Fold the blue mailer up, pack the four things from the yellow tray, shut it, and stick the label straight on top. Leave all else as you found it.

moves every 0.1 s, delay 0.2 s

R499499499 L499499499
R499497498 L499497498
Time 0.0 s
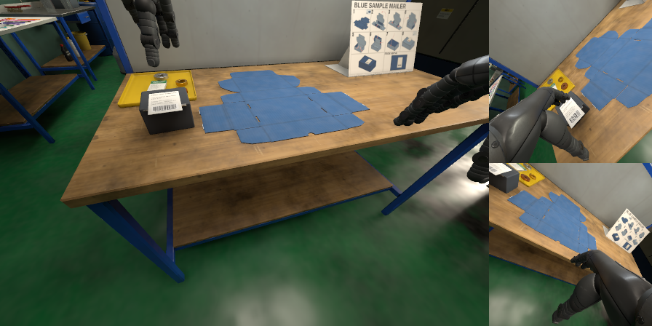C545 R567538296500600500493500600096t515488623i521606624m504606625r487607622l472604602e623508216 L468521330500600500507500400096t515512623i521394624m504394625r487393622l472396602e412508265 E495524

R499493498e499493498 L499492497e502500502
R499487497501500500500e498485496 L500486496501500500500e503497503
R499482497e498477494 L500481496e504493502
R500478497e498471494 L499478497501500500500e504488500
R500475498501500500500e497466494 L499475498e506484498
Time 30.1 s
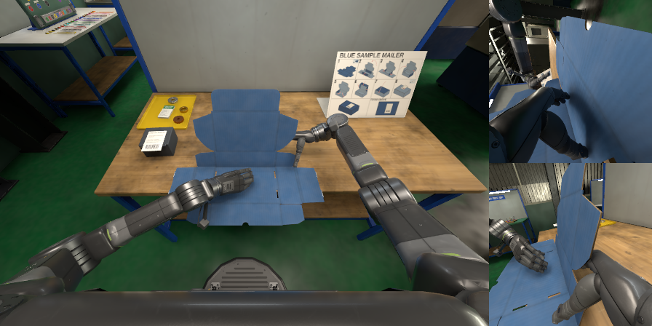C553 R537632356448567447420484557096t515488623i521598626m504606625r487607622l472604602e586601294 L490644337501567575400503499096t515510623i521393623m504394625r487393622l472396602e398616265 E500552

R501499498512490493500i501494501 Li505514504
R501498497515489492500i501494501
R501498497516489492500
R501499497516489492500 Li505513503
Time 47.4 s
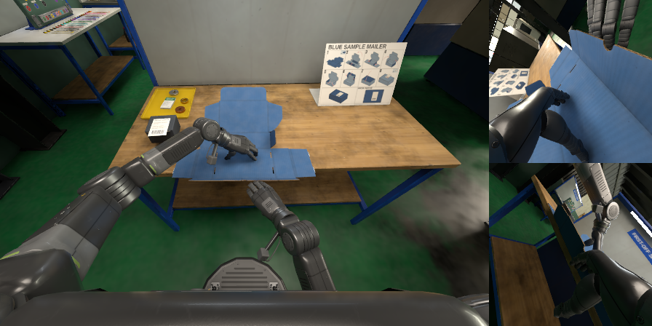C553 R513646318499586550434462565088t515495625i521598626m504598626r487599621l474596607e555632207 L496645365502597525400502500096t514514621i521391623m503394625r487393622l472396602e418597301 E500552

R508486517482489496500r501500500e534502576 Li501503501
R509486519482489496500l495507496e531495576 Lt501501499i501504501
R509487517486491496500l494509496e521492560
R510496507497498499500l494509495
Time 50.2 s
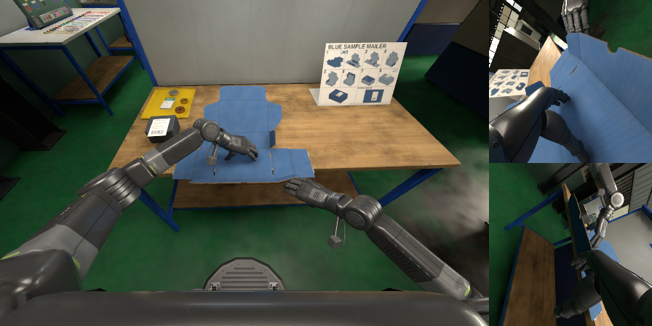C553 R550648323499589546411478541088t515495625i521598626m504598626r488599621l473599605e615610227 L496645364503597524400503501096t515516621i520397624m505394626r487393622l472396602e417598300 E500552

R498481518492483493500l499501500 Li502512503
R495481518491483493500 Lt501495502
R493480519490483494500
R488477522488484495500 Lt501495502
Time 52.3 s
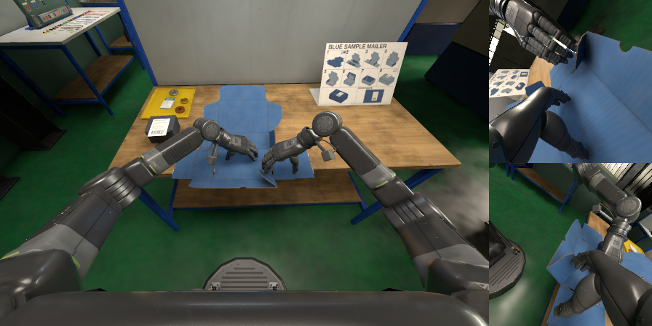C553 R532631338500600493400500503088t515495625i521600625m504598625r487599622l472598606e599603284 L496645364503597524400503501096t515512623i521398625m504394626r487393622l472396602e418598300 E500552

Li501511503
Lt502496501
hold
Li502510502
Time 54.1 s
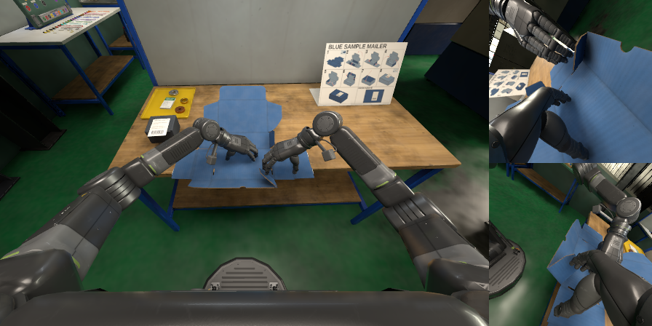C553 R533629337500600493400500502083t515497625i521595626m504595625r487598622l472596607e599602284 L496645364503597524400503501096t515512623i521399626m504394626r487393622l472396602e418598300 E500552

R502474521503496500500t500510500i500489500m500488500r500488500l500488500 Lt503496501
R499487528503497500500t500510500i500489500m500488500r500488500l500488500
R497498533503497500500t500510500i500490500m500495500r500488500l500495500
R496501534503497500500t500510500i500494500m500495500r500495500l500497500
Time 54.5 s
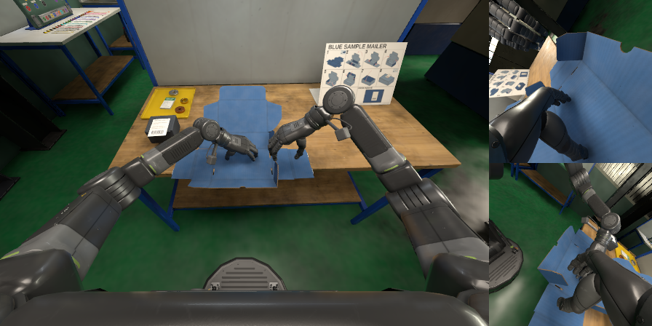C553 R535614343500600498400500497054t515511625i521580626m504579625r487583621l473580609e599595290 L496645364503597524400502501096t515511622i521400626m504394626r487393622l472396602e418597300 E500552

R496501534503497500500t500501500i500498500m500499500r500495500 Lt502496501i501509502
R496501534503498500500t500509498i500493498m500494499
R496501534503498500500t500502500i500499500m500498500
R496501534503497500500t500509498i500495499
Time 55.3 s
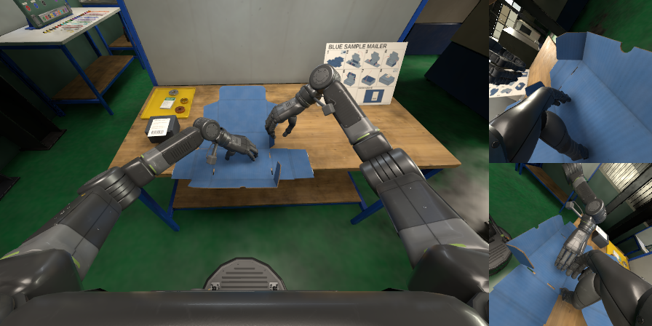C553 R533614369500600504401500490026t515527624i521567625m504569625r487570621l473573609e583585305 L496644364503597524400502501096t516511622i521400626m504394626r487393622l472396602e418597300 E500552

R500500502
hold
hold
hold
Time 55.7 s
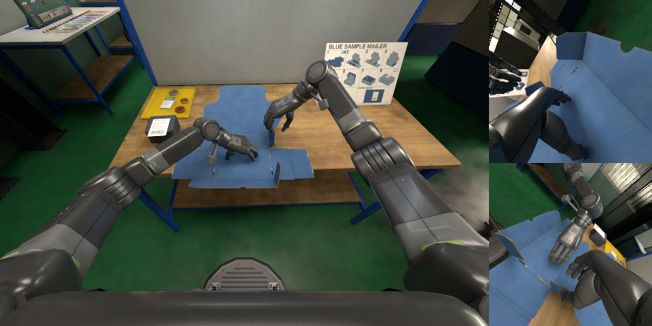C553 R532615376499600507401500488030t515524625i521569626m504569625r487570621l473573609e578581308 L496644364502597524400502501096t516510622i521400626m504394626r487393622l472396602e418597300 E500552

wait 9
Lt501497501
hold
hold
Li501508502
hold
hold
hold
Li501507501
hold
Li502506501
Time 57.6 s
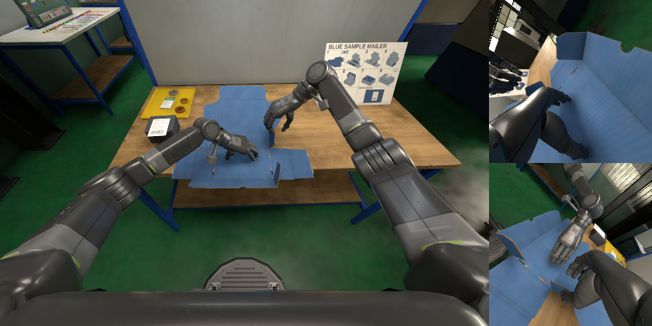C553 R532615375500600507401500488030t515524625i521569626m504569625r487570621l473573609e578582308 L496644364502597524400502501096t515510623i521400626m504394626r487393622l472396602e418597300 E500552

Li502507502
Li501508502
hold
Li501507501
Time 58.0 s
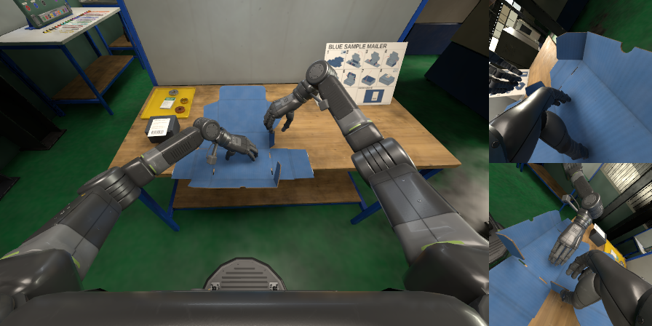C553 R532615375500600507401500488030t515524625i521569626m504569625r487570621l473573609e578582308 L496644364503597524400502501096t515510623i521400626m504394626r487393622l472396602e418597300 E500552

hold
hold
hold
hold
Li501509502
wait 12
Li502509502
hold
Rt500503500i500497500m500499500r500499500l500498500
R498511499t500507500i500494500m500495500r500495500l500495500
R496525499500501500500i500494500
R496533498t500506500i500494500m500495500r500495500l500495500 Li501509502
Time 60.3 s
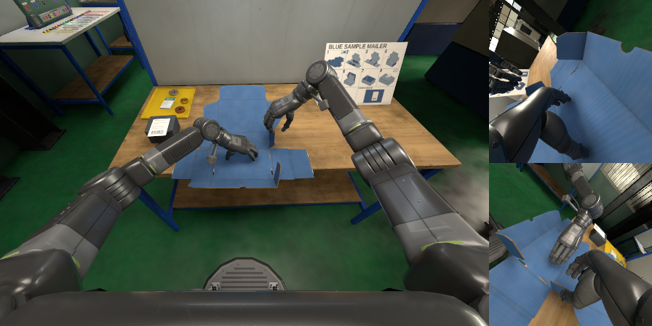C553 R532615375499600507401500488030t515524625i521569626m504569625r487570621l473573609e578582308 L496644364503597524400502501096t515510623i521400626m504394626r487393622l472396602e418597300 E500552

R498530499t500506500i500494500m500495500r500495500l500495500
R499526500t500505500i500494500m500495500r500495500l500495500
R500524500t500505500i500494500m500495500r500495500l500495500 Li501510502
R500516500t500506500i500493500m500495500r500495500l500495500
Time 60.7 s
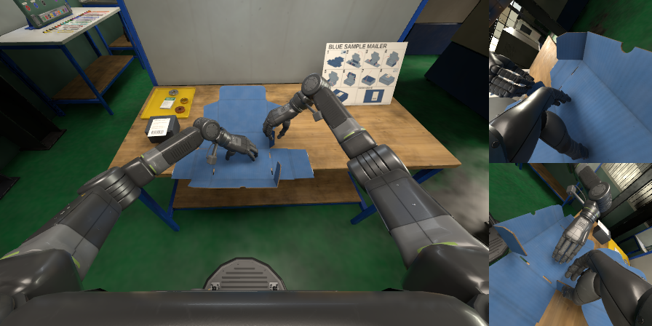C553 R531625375500600507401500489015t515532625i521561626m504563625r487564621l473566609e577586306 L496644364503597524400503501096t515510623i521400626m504394626r487393622l472396602e418597300 E500552

Rt500506499i500493499m500495500r500495500l500495500
Rt500506499m500495500r500495500l500495500
Rt500501499i500498499m500495500r500495500l500495500
Rt500502499m500497500r500494500l500494500
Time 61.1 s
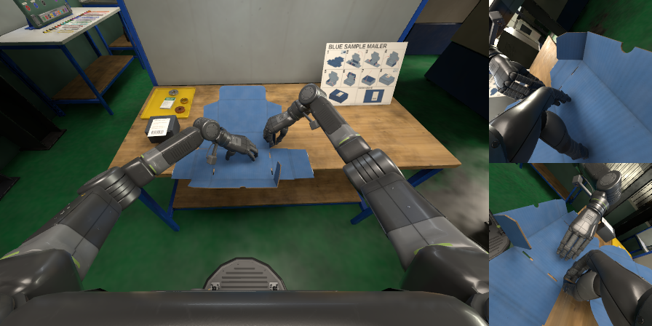C553 R531632375499600507401500489003t515538625i521555626m504558625r487558622l473561609e576589305 L496644364503597524400502501096t515510623i521400626m504394626r487393622l472396602e418597300 E500552

Rt501512496i499493497m500499498r500494500l500493500
Rt502523491i499488495m500497497
Rt504532485i498483493m500494496r501495498
Rr502493497
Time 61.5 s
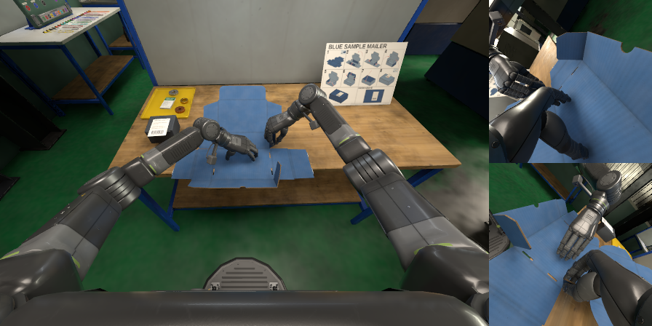C553 R531632375500600507401500489000t515538625i521553626m504553625r487551622l472553609e576589305 L496644364503597524400503501096t515510623i521400626m504394626r487393622l472396602e418597300 E500552

Rt503529486
Ri501483492
Rt504529486m501495498 Lt502497500
hold
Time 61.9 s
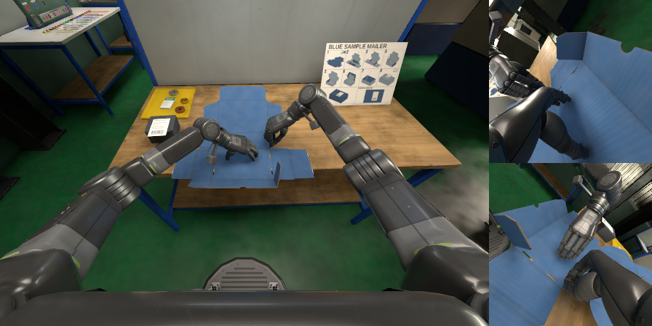C553 R531632375499600507401500489000t515540624i517553626m504553624r487551623l472550609e576589305 L496644364503597524400503501096t515510623i521400626m504394626r487393622l472396602e418597300 E500552

R500499499i493486493
hold
Lt502497501
hold
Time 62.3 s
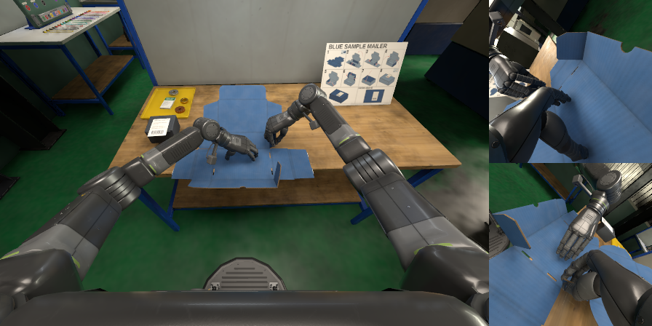C553 R531632375499600507401500489000t517539625i525552625m505552624r487550622l473550609e576589305 L496644364503597524400502501096t516510622i521400626m504394626r487393622l472396602e418597300 E500552

Ri503484493m500496498
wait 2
R499503492501501500500
R498507485501502500500
R497512480502503500500 Lt503497501
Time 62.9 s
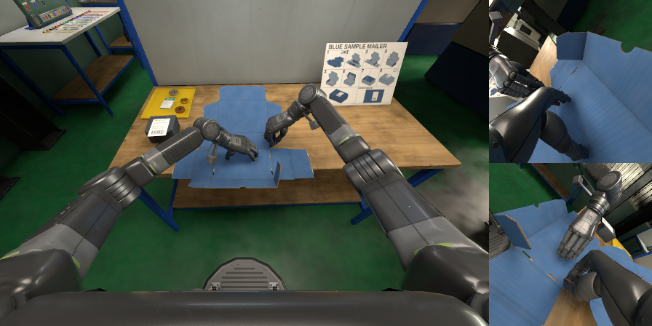C553 R531632375499600507401500488000t515540624i517552625m504552624r487551623l473550609e575589305 L496644364503597524400502501096t516510622i521400626m504394626r487393622l472396602e418597300 E500552

R497515480501503500500
R497518481501504500500m500497499r501494497l500499499
R496521484501505500500e513516484
R495522487501505500500
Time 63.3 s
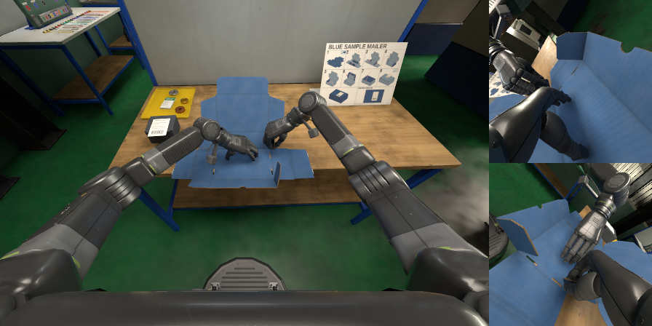C553 R530635370499599511400500491000t514540624i517552625m504552624r487551622l473550609e581595300 L496644364503597524400502501096t516510623i521400626m504394626r487393622l472396602e418597300 E500552

R496523490501505500500
R497523494i503482492m500497499l499500500
R499522497500502500500
R500516499
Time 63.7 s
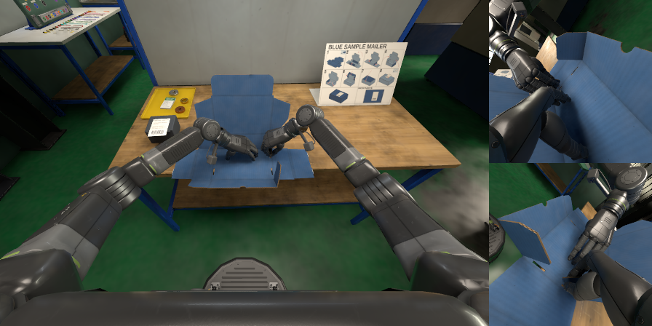C553 R528641366500599514400501496000t514541624i517553625m504552624r487550621l473549609e585601295 L496644364503597524400502501096t516510623i521400626m504394626r487393622l472396602e418597300 E500552

Ri503484493m501495497r501497499l501500500
hold
hold
R502514495497500499500
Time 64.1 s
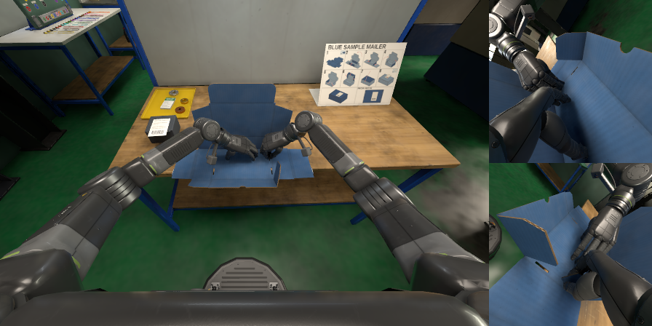C553 R527644366499599516400500498000t516541624i519553625m504552624r487549621l472550609e585602294 L496645365502597525400502501096t515510623i520400626m504394626r487393622l472396602e418598301 E500552

hold
hold
hold
hold
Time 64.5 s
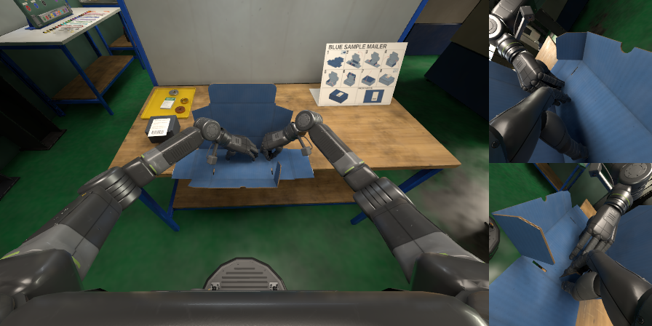C553 R527644366499599516400499499000t519539625i527551625m505551623r488549621l473550609e585602294 L497644364502597524400502501096t516510623i521400626m504394626r487393622l472396602e418597300 E500552

hold
hold
hold
hold
hold
hold
Li502509502
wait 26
Le503507497
Le508516492
Le514524488
Le519526486
Le521526485
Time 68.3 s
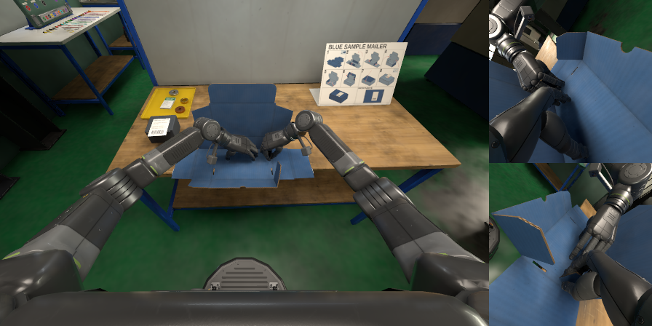C553 R527643366499599515400499499000t519539625i527551625m505551623r488549621l473550609e585602294 L497644364502597524400502501096t516510623i521400626m504394626r487393622l472396602e419599299 E500552

Le523524486
Le525523486
Le527521486
Le528519486
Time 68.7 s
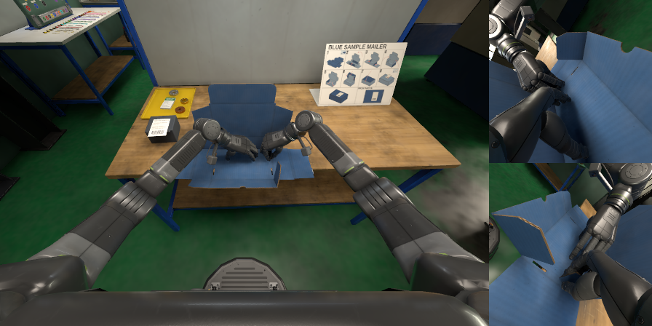C553 R527644366499599515400499499000t519539625i527551625m505551623r488549621l473550609e584602294 L496645364502597524400502501096t516510623i521400626m504394626r487393622l472396602e427609294 E500552

Le529517487
Le523512489
hold
hold
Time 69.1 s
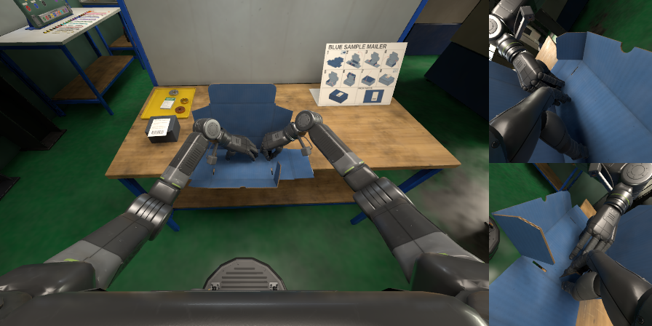C553 R527644366499599515400499499000t519539625i527551625m505551623r488549621l473550609e584602294 L496645364502597525400502501096t516510623i521400626m504394626r487393622l472396602e437615290 E500552

hold
hold
hold
Li502508502
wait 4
Li502507501
hold
Li502506501
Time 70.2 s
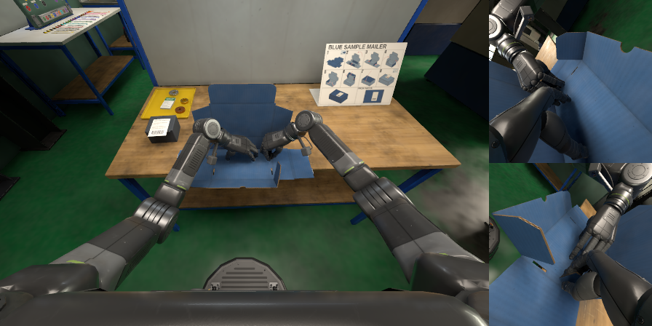C553 R527644366499599515400499499000t519539625i527551625m505551623r488549621l473550609e584602294 L496645364502597525400502501096t516510623i521400626m504394626r487393622l472396602e440617289 E500552

L496507498t501493503i501508502m500503500r500503500l500502501
L493490495499499502500t500495502i500503501m500505500r500505500l500503502e485496503
L486473493498498502500t500496501i500502500r500505500e468489509
L469468495497496501500m499504500r500505500e453483510
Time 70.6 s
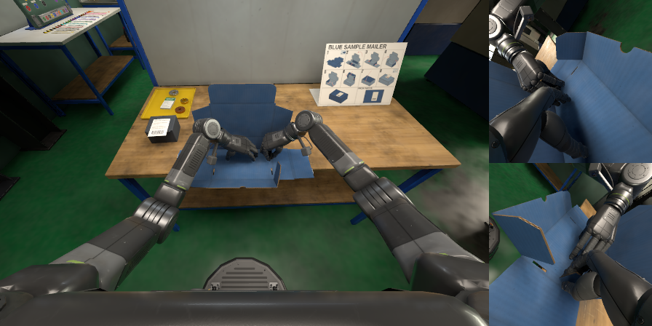C553 R527644366499599515400499499000t519539625i527551625m505551623r488549621l473550609e584602294 L496645364502597524400502501095t515508624i520400626m505395626r488395622l472397603e440616289 E500552

L452478498495493500500t499498500i500498499m499500499l500503502e454486503
L441488500494491499500t500489502i500504501m500502500
L439490501494490499500t500499500i501500500m500499500
L439490501494490499500t500503499m500502500
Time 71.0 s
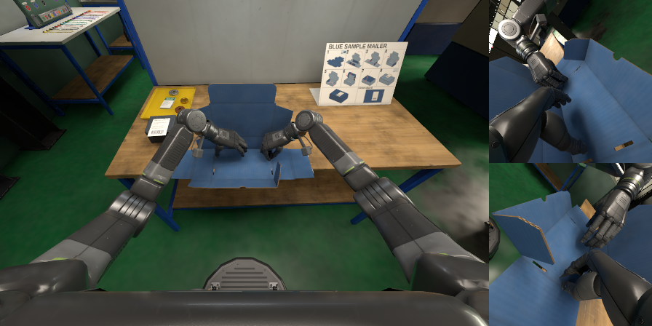C553 R527644366499599515400499499000t519539625i527551625m505551623r488549621l473550609e585602294 L483635362499598520400501494088t515504625i521402626m504399625r488401622l472400605e426612291 E500552

L439490502493490499500i500497499m500502500
L440491504493490499500
L442492508493490500500t500501500
L446494517493490500500
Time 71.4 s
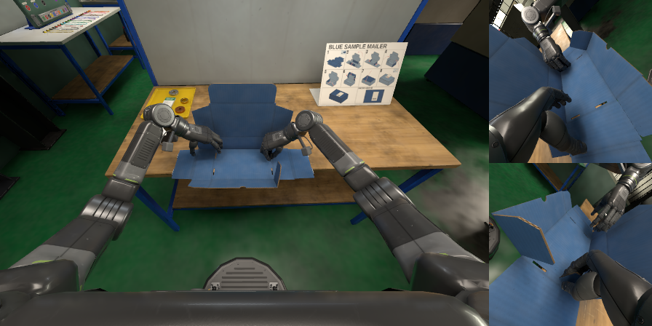C553 R527644366499599515400499499000t519539625i527551625m505551623r488549621l473550609e585602294 L462632362499599512402501482088t515504624i521402626m504401625r488401622l472401605e413609288 E500552

L450496527492489499500
L456498536492489499500
L464503539493489500500
L487514536496492500500
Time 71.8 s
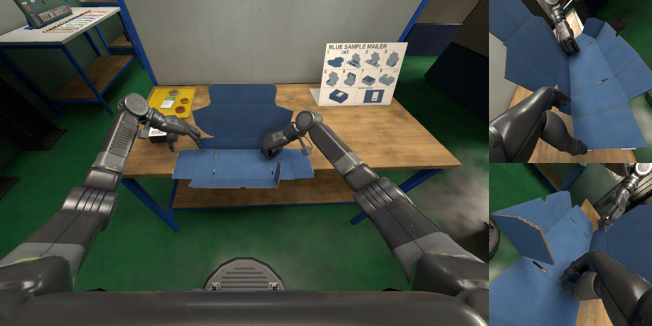C553 R527644366499599515400499499000t519539625i527551625m505551623r488549621l473550609e585602294 L441630368499600502405500469089t515505624i521401625m504401625r488401622l472401605e407602290 E500552

L508524528498495500500
L525523508500499501500
L530514489503501501500
L524507474508505501500
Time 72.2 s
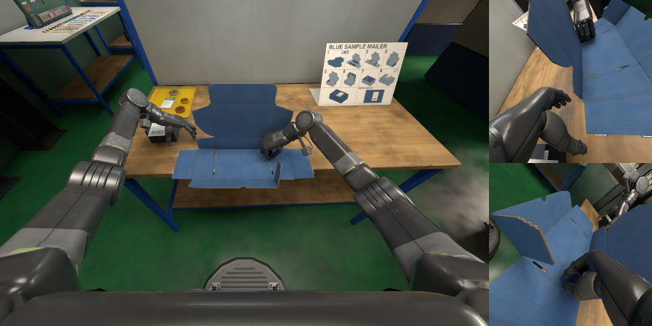C553 R527644366499599515400499499000t519539625i527551625m505551623r488549621l473550609e585602293 L433635381501600494409499458089t515505624i521401625m504401625r488401622l472401605e413592301 E500552

L513503469513508501500
L508502471516511501500
L510502476517513501500
L512502481516514502500i501501500
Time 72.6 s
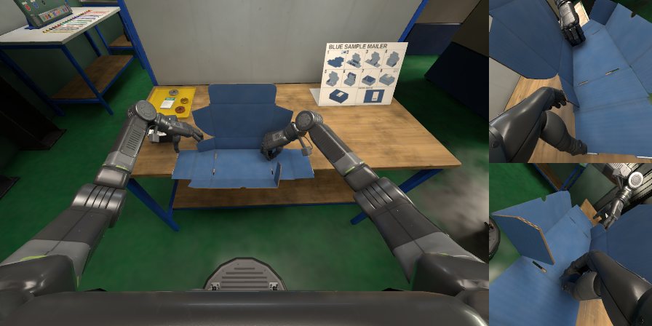C553 R527644366499599515400499499000t519539625i527551625m505551623r488549621l473550609e585602293 L441639374500600506406502465089t515505624i521401625m504401625r488401622l472401605e411603292 E500552

L514502484516514503500
L516501487515514504500
L519501489514514505500
L526499490511513505500
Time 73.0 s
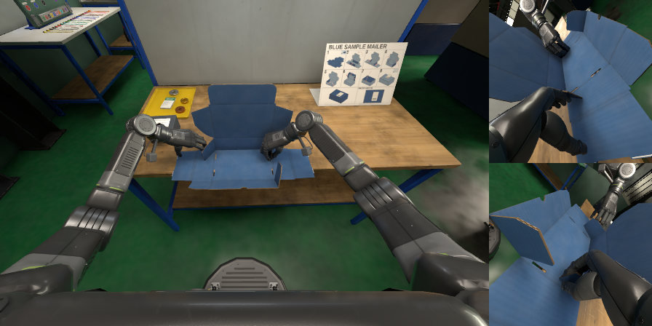C553 R527644366499599515400499499000t519539625i527551625m505551623r488549621l473550609e585602294 L446640367500596528402505483088t515505624i521402625m504401625r488401622l472401605e406611282 E500552

L535498489507511504500
L541498494503507502500
L542499501
L537500513l500498499
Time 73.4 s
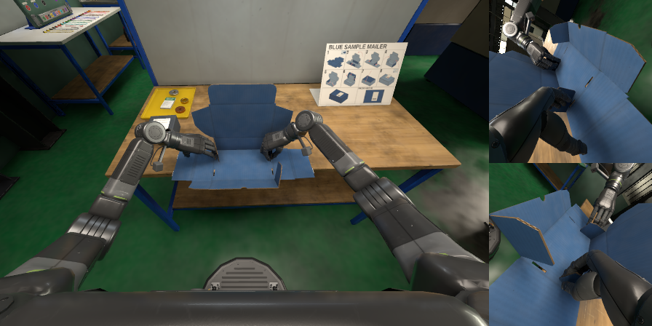C553 R527644366499599515400499499000t519539625i527551625m505551623r488549621l473550609e585602294 L454639364500592540400501498088t515505624i521402625m504402626r488401622l472401605e407614278 E500552

L527498521
L513488511
L500475495l499498499
L491464481500499500500l497498499
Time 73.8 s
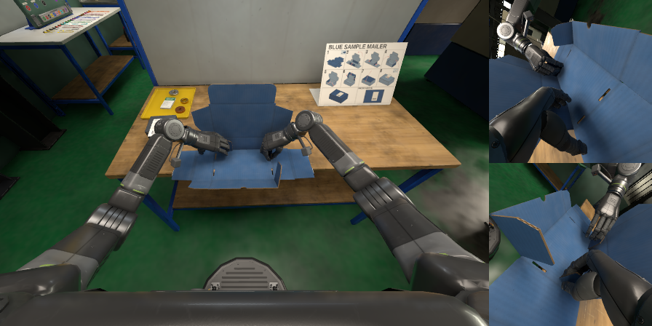C553 R527644366499599515400499499000t519539625i527551625m505551623r488549621l473550609e585602294 L469639368501591540400500501088t515505624i521402625m504402625r488401622l474402606e415614284 E500552

L486463473499497500500
L485474463497493498500l500501501
L485489455496489496500l500500501e479513466
L485502448494486495500e480518455
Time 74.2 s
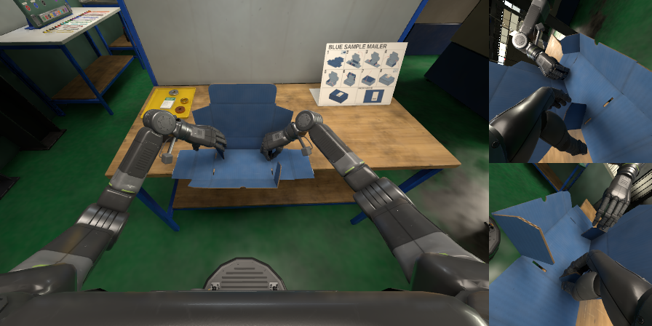C553 R527644366499599515400499499000t519539625i527551625m505551623r488548621l473550609e585602294 L465626361500591540400501498088t515505624i521402625m504402625r488401622l472400605e411612283 E500552

L485508447494484495500e481517449
L485510446493483495500e481514445
L485511446493483495500e483511442
L485511445493483495500e485508438
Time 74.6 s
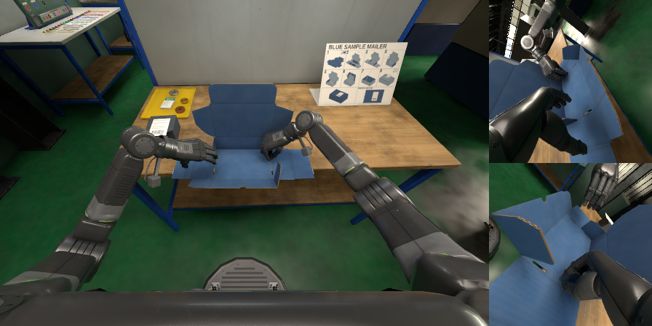C553 R527644366499599515400499499000t519539625i527551625m505551623r488548621l473550609e585602294 L460626343499594535402506482088t515505624i521402625m504402625r488401622l472402606e402618267 E500552

L485511446494483495500e488505435
L486512450495484495500e493502433
L487516455497486495500e499500430
L491524467503490496500
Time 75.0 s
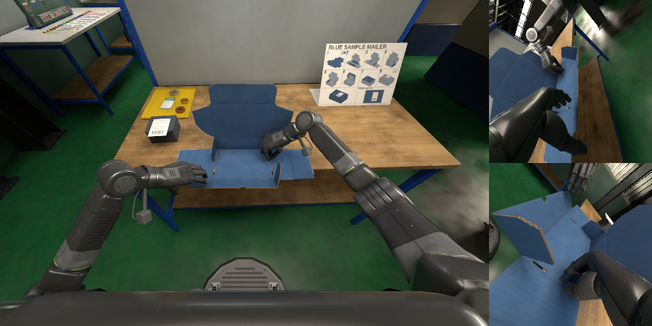C553 R527644366499599515400499499000t519539625i527551625m505551623r488548621l473550609e585602294 L453631320499597526411511457088t515505624i521402625m504402625r488401622l472403606e396621244 E500552

L495532479509493498500
L498539491515497499500
L499542499518499500500
L500538508518500501500
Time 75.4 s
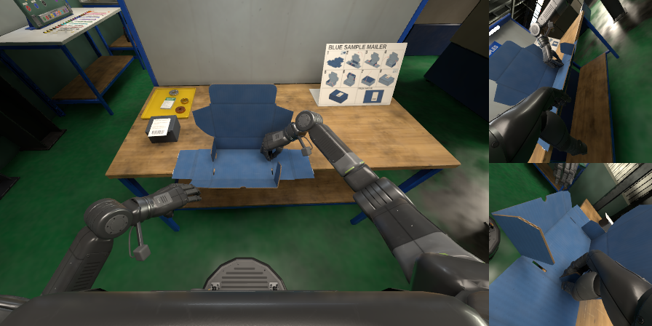C553 R527644366499599515400499499000t519539625i527551625m505551623r488548621l473550609e585602294 L450639308501595530417518446088t515505624i521402625m504402625r488401622l472403606e398621217 E500552

L500528517516500501500
L500513527511501501500e501506512
L499499532506504502500e495509528
L498486530499508505500e484505541
